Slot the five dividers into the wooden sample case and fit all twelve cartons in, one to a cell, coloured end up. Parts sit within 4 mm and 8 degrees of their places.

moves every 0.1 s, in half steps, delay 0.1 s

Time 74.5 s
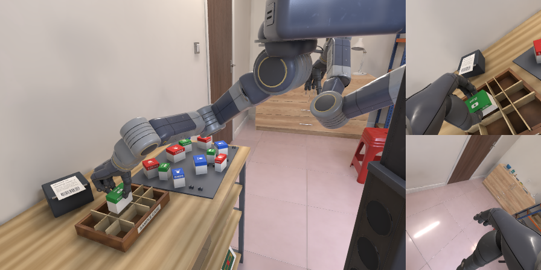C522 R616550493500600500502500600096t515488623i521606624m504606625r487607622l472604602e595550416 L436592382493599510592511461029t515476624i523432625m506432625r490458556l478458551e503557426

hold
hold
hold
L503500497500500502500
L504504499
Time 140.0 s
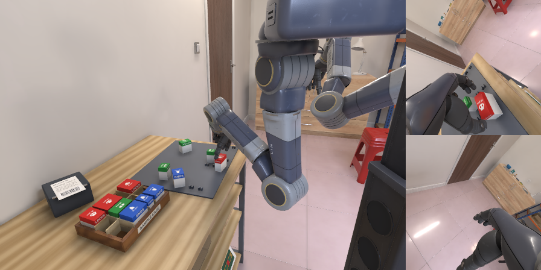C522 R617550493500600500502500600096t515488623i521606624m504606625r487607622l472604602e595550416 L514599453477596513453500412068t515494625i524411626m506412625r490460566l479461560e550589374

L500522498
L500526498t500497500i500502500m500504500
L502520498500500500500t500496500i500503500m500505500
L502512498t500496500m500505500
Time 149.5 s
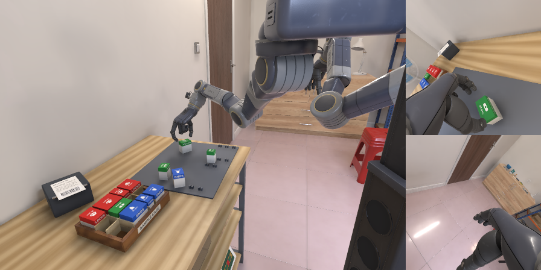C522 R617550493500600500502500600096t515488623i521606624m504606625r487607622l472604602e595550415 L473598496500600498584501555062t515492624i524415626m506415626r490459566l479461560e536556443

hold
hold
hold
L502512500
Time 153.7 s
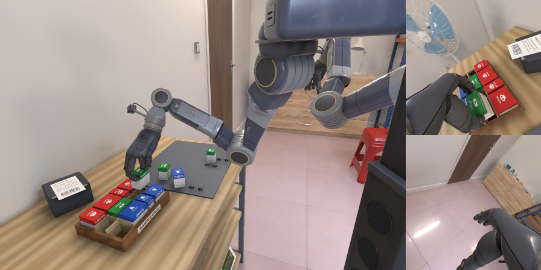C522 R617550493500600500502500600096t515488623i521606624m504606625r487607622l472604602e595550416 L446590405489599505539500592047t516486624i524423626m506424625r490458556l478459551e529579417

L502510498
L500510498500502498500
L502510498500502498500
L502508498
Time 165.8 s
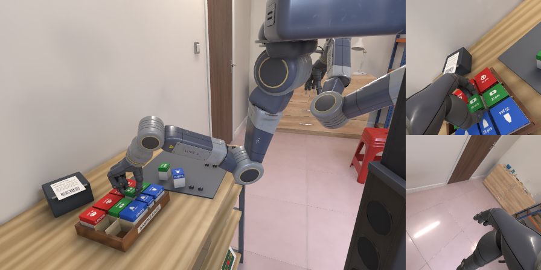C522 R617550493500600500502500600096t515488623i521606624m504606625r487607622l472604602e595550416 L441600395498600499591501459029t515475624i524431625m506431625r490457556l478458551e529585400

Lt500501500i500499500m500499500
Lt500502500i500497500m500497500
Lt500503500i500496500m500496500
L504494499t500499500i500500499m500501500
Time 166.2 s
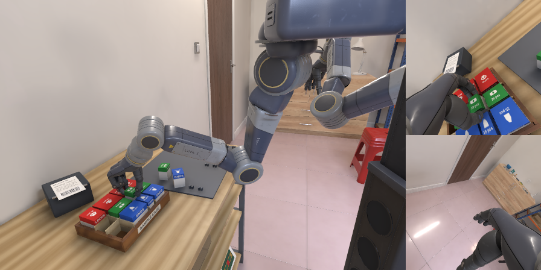C522 R617550493500600500502500600096t515488623i521606624m504606625r487607622l472604602e595550416 L441600395499600499591501459033t515477624i524430625m506430626r490457556l478458551e529585400

L509480504500504500500t500505500i500495500m500494500r500502502l500501502
L518468517498512502500t500510500i500490500m500490500r500501504
L545476545496536509500r500502507l501502505
L575490574493558516500l501501503
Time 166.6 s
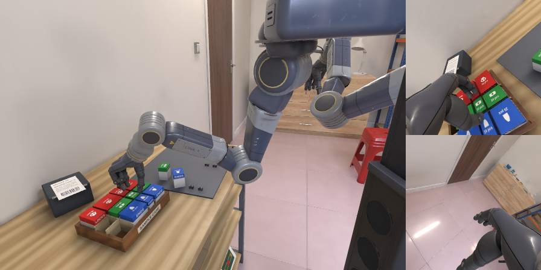C522 R617550493500600500502500600096t515488623i521606624m504606625r487607622l472604602e595550416 L443596396498600499590501456043t515482625i524424625m506424626r490458558l478459552e528585401

L591498587489568517500r500500504l501502504
L593500588487570515500r500500502l501501503
L589504587487570513500r500500502
L581510581486564511500l500500502
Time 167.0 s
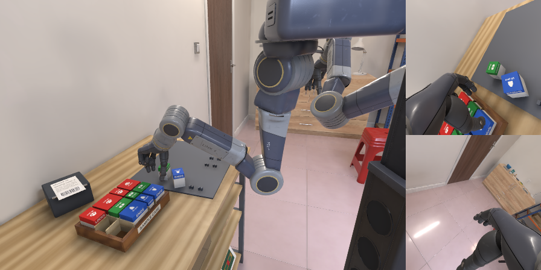C522 R617550493500600500502500600096t515488623i521606624m504606625r487607622l472604602e595550416 L460595414484599494559505419055t515488624i524418625m506418626r490459564l479461557e543589390

L560518559490546508500r500500502
L538520533493528506500r500501501
L518512515
L507502503500504500500
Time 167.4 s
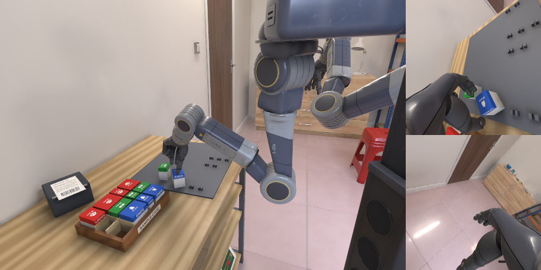C522 R617550493500600500502500600096t515488623i521606624m504606625r487607622l472604602e595550416 L473599427475597493526500403055t515488624i524418625m506418626r490459566l479461559e549590382

hold
hold
L500506498
L502514498
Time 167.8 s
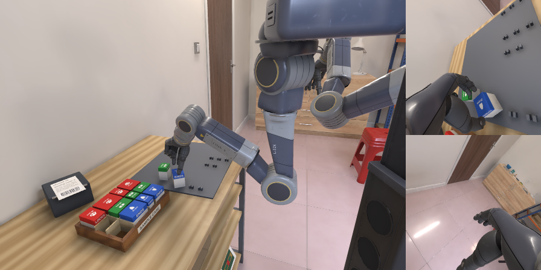C522 R616550493500600500502500600096t515488623i521606624m504606625r487607622l472604602e595550416 L473599428475597493524500403055t515489624i524418625m506418626r490460566l479461559e549590381

L502520498500498500500
L502524498t500496500i500504500m500505500
L502522498t500495500i500505500
L502514498t500495500i500505500m500505500
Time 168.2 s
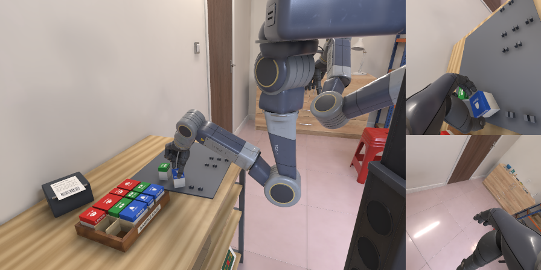C522 R617550493500600500502500600096t515488623i521606624m504606625r487607622l472604602e595550416 L473604428475597493525499403054t515488624i524419625m506419626r490460566l479461559e551589378

Lt500496500i500505500m500506500
L502500500t500496500i500505500m500506500
Lt500501500i500505500m500506500
L502498498t500499500i499500500m500501499
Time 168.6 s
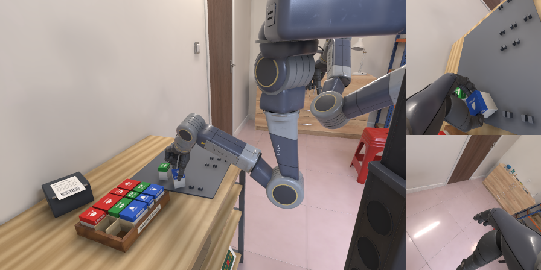C522 R617550493500600500502500600096t515488623i521606624m504606625r487607622l472604602e595550416 L473606428475597493525500403043t515484625i524425625m506426626r490460566l479461559e551589377

Lt501494499i500501500m500502499r500500499
Lt501488499i500502500m500503499r500500497l501500497
Lt501490499m500504499
Lt500491499i499505499m500506499r500500497
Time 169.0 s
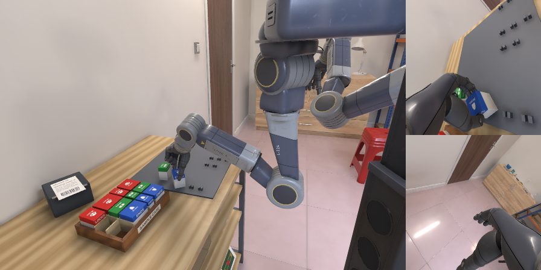C522 R617550493500600500502500600096t515488623i521606624m504606625r487607622l472604602e595550416 L473606428475597493525500403042t515483624i524426625m506426626r490460565l479461559e551589377

Li499506499r500500497l501499497
L502494498
L502474498502496500500i500505499r500500497
L498448492502490500500r500499497l500500498
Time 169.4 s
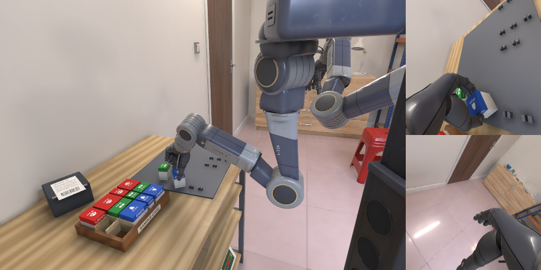C522 R617550493500600500502500600096t515488623i521606624m504606625r487607622l472604602e595550416 L473605428475597493525500403041t515483624i523426625m506427626r490460561l479460555e551589377

L485426468500478500500
L468418439500464500500
L456440411500456500500t500490499r500499498l500499498
L445470391500456500500
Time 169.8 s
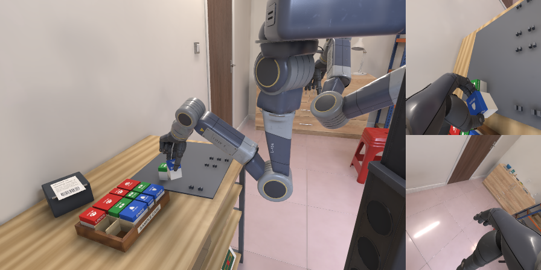C522 R617550493500600500502500600096t515488623i521606624m504606625r487607622l472604602e595550416 L469591421476597490541500409041t515483625i524427625m506427626r490459558l479460553e546590387

L442490384500456500500
L439498382498456500500r499499499l500499499
L440498384498456500500
L442500384498456500500
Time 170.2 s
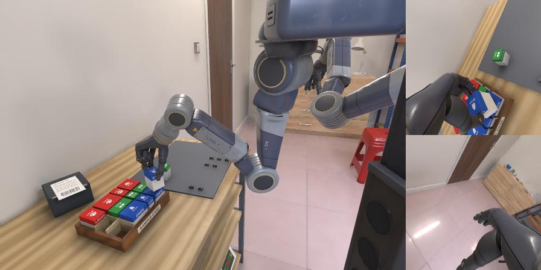C522 R617550493500600500502500600096t515488623i521606624m504606625r487607622l472604602e595550416 L457588396481597483569500428041t515483625i524427625m506427626r490459557l479459551e537588394

L442502386498458500500
L446506393498460500500
L460510421498470500500e457484511
L475514450498482502500
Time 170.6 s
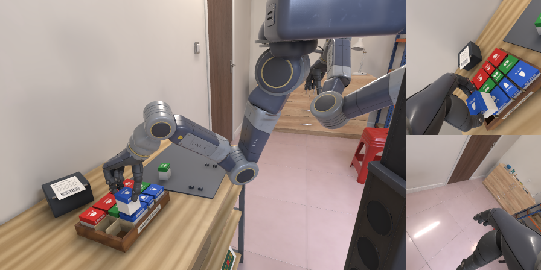C522 R617550493500600500502500600096t515488623i521606624m504606625r487607622l472604602e595550416 L444588372489597478588499453041t515483625i524427625m506427626r490458556l478458551e523584399

L489510476
L498502492
L502498500500500500500
hold
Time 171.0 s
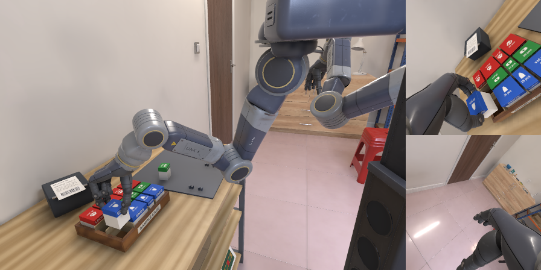C522 R617550493500600500502500600096t515488623i521606624m504606625r487607622l472604602e595550416 L441591365490597476592500461041t515483625i524427625m506427626r490458556l478458551e520583400

hold
hold
L502504500
L502508500498500500500
L502510498
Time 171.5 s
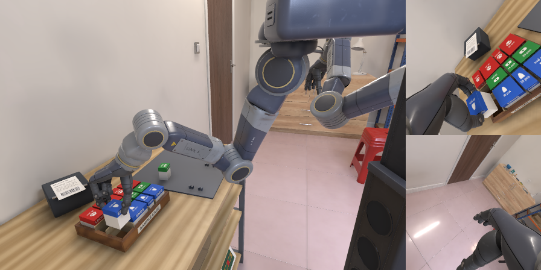C522 R617550493500600500502500600096t515488623i521606624m504606625r487607622l472604602e595550416 L441591365490597476592500461041t515483625i524427625m506427626r490458556l478458551e520583400

L502510498498500500500
L502510500t502490498r500499500
L502510500
L502508500
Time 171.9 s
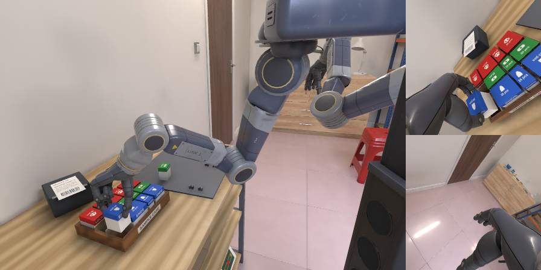C522 R617550493500600500502500600096t515488623i521606624m504606625r487607622l472604602e595550416 L441594365490596475592499461041t515483624i524427625m506427626r490458556l478458551e522584399

L502508500
L500506502498502500500
L499504504
L499506504t499490499
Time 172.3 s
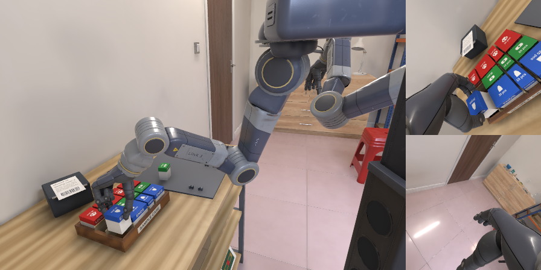C522 R617550493500600500502500600096t515488623i521606624m504606625r487607622l472604602e595550416 L440596366490596474592499460041t516483624i524427625m506427626r490457556l478458551e524585398

L502508500
L503508497
L502508498
L502510498
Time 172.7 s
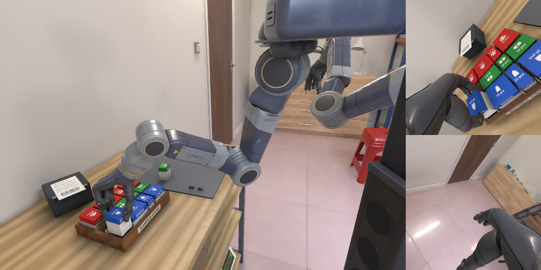C522 R617550493500600500502500600096t515488623i521606624m504606625r487607622l472604602e595550416 L440598366490596474592499460041t515483624i524427625m506427626r490457556l478458551e526585398

L503510495
L503508497
L502508498
L502510498
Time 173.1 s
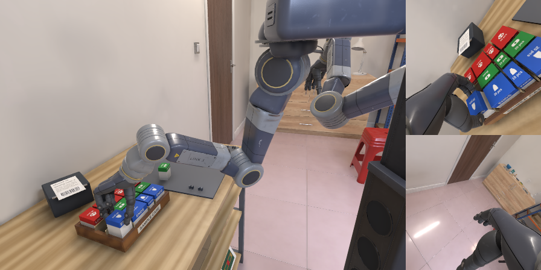C522 R617550493500600500502500600096t515488623i521606624m504606625r487607622l472604602e595550416 L441600366490596474592499460041t515483624i524427625m506427626r490457556l478458551e527586397

L502510498
L502510500
L502510500
L502510498
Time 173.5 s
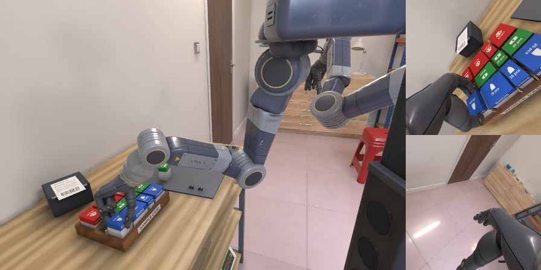C522 R617550493500600500502500600096t515488623i521606624m504606625r487607622l472604602e595550416 L441603366490596474592499460041t515483624i524427625m506427626r490457556l478458551e529586397

L502506498
hold
hold
Lt501493499i499503500m500504499
L502498498t500498500i500501500m500501500
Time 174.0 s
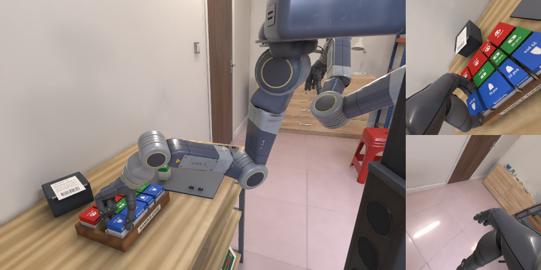C522 R617550493500600500502500600096t515488623i521606624m504606625r487607622l472604602e595550416 L440604366490596474592499460041t515483624i524427625m506427626r490457556l478458551e530587396

Lt500501500i500499500m500499500
Lt500502500i500498500m500497500
L502498498t500503500i500496500m500496500
L502492500t500504500i500495500m500495500
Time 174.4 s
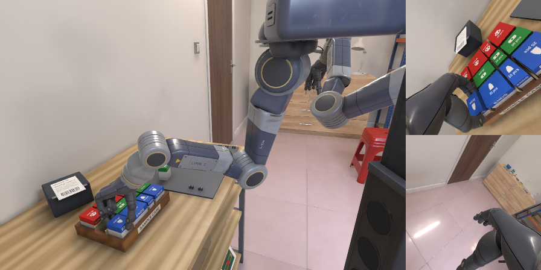C522 R617550493500600500502500600096t515488623i521606624m504606625r487607622l472604602e595550416 L440604366490596474592499460044t515485625i524426625m506426626r490457556l478458551e530587396

L503474503502498500500i500495500m500494500r500502504l500501501
L506458517t500498500i500499500m500501499r500503510l501503509
L515460558500494502500t500492500i500504500m500506499r500502508l501502508
L526472601500492500500t500495500i500503500m500504499r500500506l501501507
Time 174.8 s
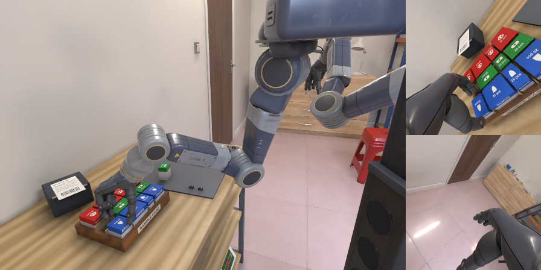C522 R617550493500600500502500600096t515488623i521606624m504606625r487607622l472604602e595550416 L441599368490596475592499461053t515488625i524421625m506420626r490459560l478460553e528586397

L531486622500490500500t500496500r500500501l500500502
L531494624502490500500t500500499m500499500r500500501
L531498624502490500500t500500499
L529500625502490500500t500501500
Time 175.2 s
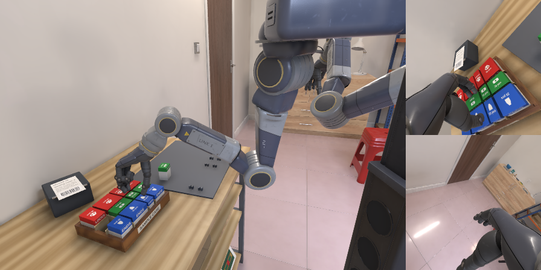C522 R617550493500600500502500600096t515488623i521606624m504606625r487607622l472604602e595550416 L447595393492596474594499467043t515482624i524424625m506424625r490460566l479461559e538588396

L529500625502490500500
L531500624502490502500
L531502622502490502500
L529508612502490500500
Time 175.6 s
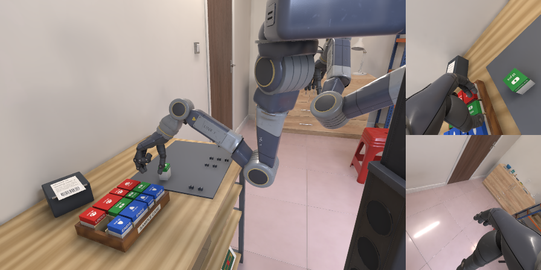C522 R616550493500600500502500600096t515488623i521606624m504606625r487607622l472604602e595550416 L453596421493596474597500475044t515483624i524424625m506424625r490460566l479461559e541587400

L522514581502492500500
L513518548502496500500
L507512521
hold
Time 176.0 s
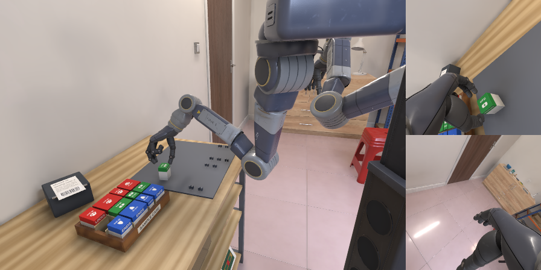C522 R617550493500600500502500600096t515488623i521606624m504606625r487607622l472604602e595550416 L458599440495596474598500480044t515483624i524424625m506424625r490460566l479461559e541586406

hold
hold
L502512498
L501526496t500496500i500504500m500504500
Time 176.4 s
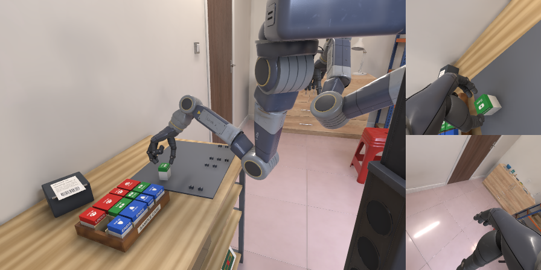C522 R617550493500600500502500600096t515488623i521606624m504606625r487607622l472604602e595550416 L458600440495597475598500480044t515483624i524424625m506424625r490460566l479461559e541586406

L501530496t500495500i500505500m500505500
L502524498t500495500
L502512500t500496500i500504500m500505500
Lt500496500i500504500m500505500
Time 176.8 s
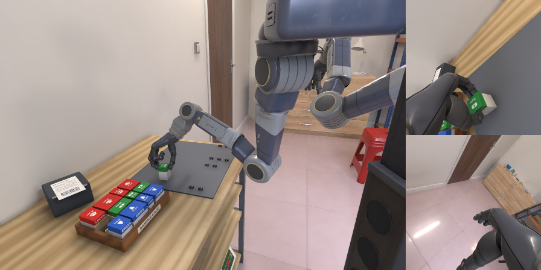C522 R617550493500600500502500600096t515488623i521606624m504606625r487607622l472604602e595550416 L458606440495597475598500480035t515478624i524428625m506429625r490460566l479461559e542587403

L502498498500498500500t500496500i500504500m500505500
L502498498t500501500i500505500m500499500
Lt500497499i500501500m500501499
Lt500492498i500502499m500503498r500500498l500499498
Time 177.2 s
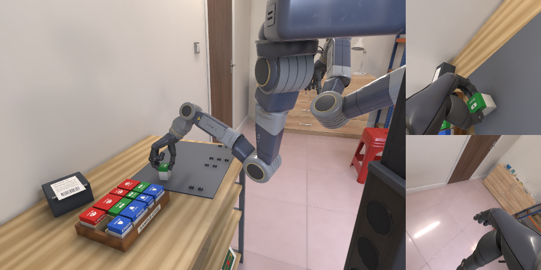C522 R617550493500600500502500600096t515488623i521606624m504606625r487607622l472604602e595550416 L458606440495597474598500481032t515478625i524432626m506431625r490460566l479461559e542586403

Lt501489498m500505499r500500497l501500497
Li499503499l501499497
Lr500500497l501499497
L502494498t500492499r500500497
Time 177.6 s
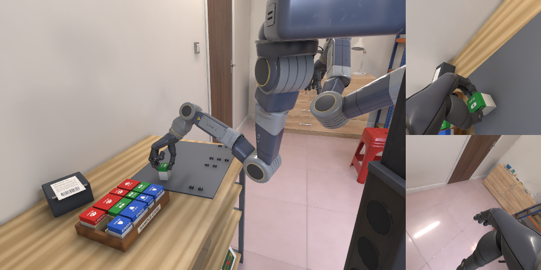C522 R617550493500600500502500600096t515488623i521606624m504606625r487607622l472604602e595550416 L458606440495597474598500481029t515476624i524431625m506432625r490460563l479460556e542586403

L502478498i500504499l500500498
L501454494502502502500r500500497l500500498
L492428475503506503500
L483416449501508504500r500499497l500499498
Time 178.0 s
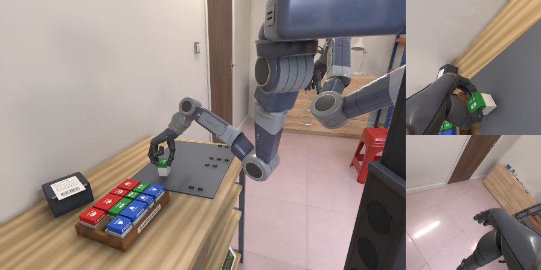C522 R617550493500600500502500600096t515488623i521606624m504606625r487607622l472604602e595550416 L458599439494597475598501479029t515476625i524431625m506432625r490460560l479460554e542586404

L472434418501508504500
L465462397501508504500
L461484386501508504500r500499498l500499499
L461494386503508505500
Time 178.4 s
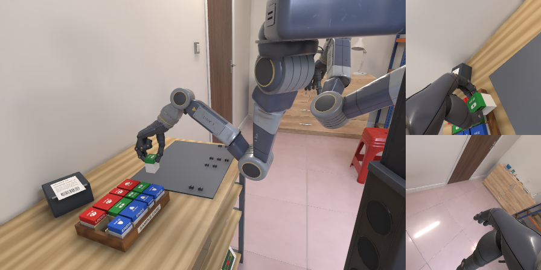C522 R617550493500600500502500600096t515488623i521606624m504606625r487607622l472604602e595550416 L450587421490597477596504473029t515476625i524431625m506432625r490459558l479459552e538585405

L461498386501508506500
L458498384501508506500t501492498r499498499
L458500384501508506500e464492504
L461500386501508506500
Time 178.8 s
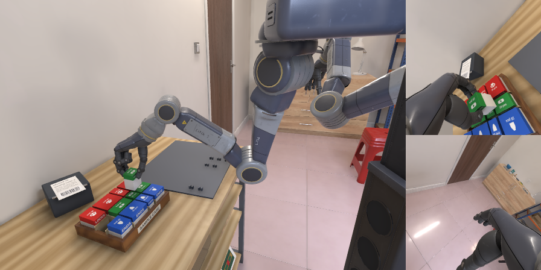C522 R617550493500600500502500600096t515488623i521606624m504606625r487607622l472604602e595550416 L441587396485597479594508468029t515476624i524431625m506432625r490457556l478458551e533586401

L462502392501508506500
L466506399499508504500
L476512426499506504500
L486514454
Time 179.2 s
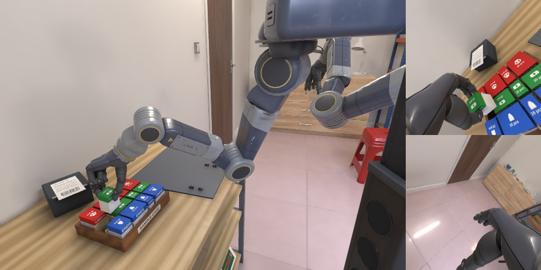C522 R616550493500600500502500600096t515488623i521606624m504606625r487607622l472604602e595550416 L432588373481596481592511462029t516476624i524431625m506432625r490457556l478458551e522583402

L495508479
hold
hold
hold
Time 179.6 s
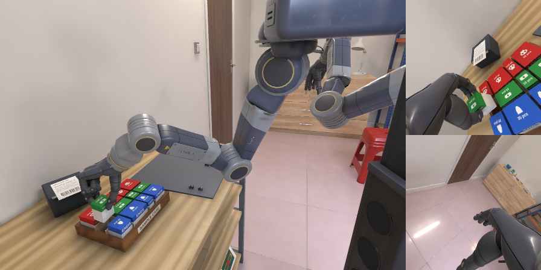C522 R617550493500600500502500600096t515488623i521606624m504606625r487607622l472604602e595550416 L431590369480596481592512462029t516476624i524431625m506432625r489457556l478458551e519582400

hold
L502502498498502500500
L503508497498502502500
L503510497498502502500
L503510497497502503500
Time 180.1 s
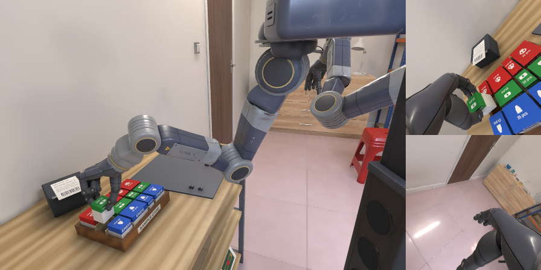C522 R616550493500600500502500600096t515488623i521606624m504606625r487607622l472604602e595550416 L431591369479596480591512461029t516476624i524431625m506432625r489457556l478458551e521583400

L502510500
L502510500498502502500
L502508500
L504508499498500500500
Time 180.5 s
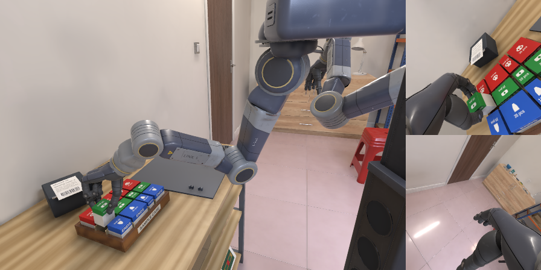C522 R617550493500600500502500600096t515488623i521606624m504606625r487607622l472604602e595550416 L431594369477595478590513459029t516476624i524431625m506432625r489457556l478458551e523584399

L506508499
L508506500
L506504501499500496500
L500506502498500492500
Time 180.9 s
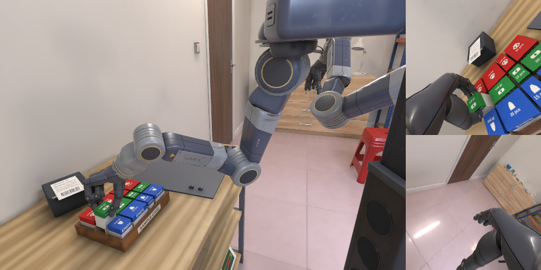C522 R617550493500600500502500600096t515488623i521606624m504606625r487607622l472604602e595550416 L432596370477595477590512459029t516476624i524431625m506432625r489457556l478458551e526585398

L496508501498500490500
L494508499496500493500
L496508499496500493500
L496508499496500491500
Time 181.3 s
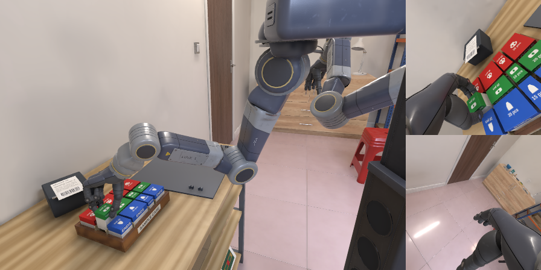C522 R616550493500600500502500600096t515488623i521606624m504606625r487607622l472604602e595550416 L431598370483595475591506459029t516476624i524431625m506432625r489457556l478458551e523584399

L498506498t500492499i499503500m500505498
L500506500500500498500
hold
L502500498
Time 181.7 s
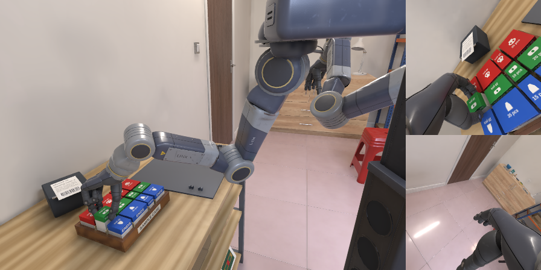C522 R617550493500600500502500600096t515488623i521606624m504606625r487607622l472604602e595550416 L430600370487596474591501459029t515476625i523431625m507432625r489457556l478458551e521583400

L502500498
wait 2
L502498498t500495499i500502500m500503499
Lt500499500i500501500m500501500
Lt500501500i500499500m500499500
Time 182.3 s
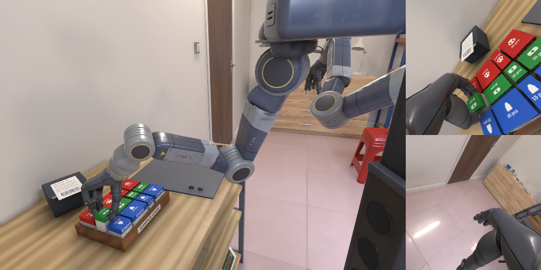C522 R617550493500600500502500600096t515488623i521606624m504606625r487607622l472604602e595550416 L430600370487596474591501459030t515476625i523431625m507432625r489457556l478458551e521583400

Lt500503500i500497500m500497500
L502496500t500503500i500495500m500496500
L502492500t500504500i500494500m500495500r500501502l500501501
L502480498m500496500r500502504l500502503
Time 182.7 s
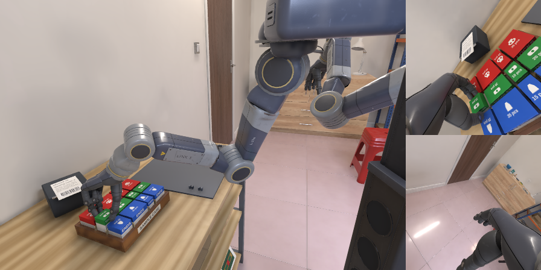C522 R617550493500600500502500600096t515488623i521606624m504606625r487607622l472604602e595550416 L431600370487596474591501459035t515479625i523429626m507429625r489457556l478458551e521583400

L503462497m500497500r501503505l501502506
L512434499t500509500i500491500m500490500r500501506l500500504
L525410501t500517500i500483500m500482500l500500503
L551408501t500524500i500476500m500476500r500500504l500500502
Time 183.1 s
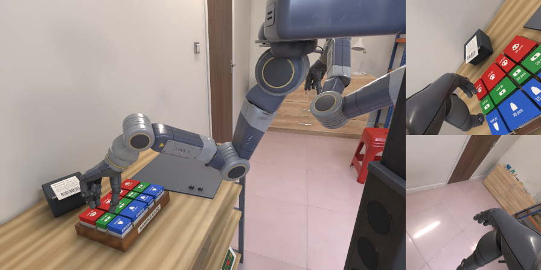C522 R616550493500600500502500600096t515488623i521606624m504606625r487607622l472604602e595550416 L431591370487596474591501459046t515484625i523423626m507423625r490460561l478460556e517581401

L575418504t500523498i500478499m500477500r500500502
L588436507r500500502
L586454508l501500501e508502508
L564472504e508502507
